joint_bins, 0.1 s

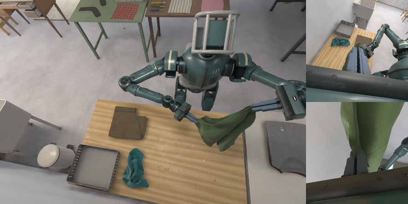R joints 83 61 -91 137 -23 -18 -80, 417 -29 1186, 52 85 4, -85 52 -11, 3. L joints 116 38 -54 67 131 -91 -25, 447 137 1487, 12 -88 -45, -99 -13 -2, 3. Torso joints 438. Base. Camera 715 -135 2035, -41 -17 -90, -15 98 -11

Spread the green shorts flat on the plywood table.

159 131 107 127 151 134 117 0 129 129 128 127 127 127 128 0 128 128 128 128
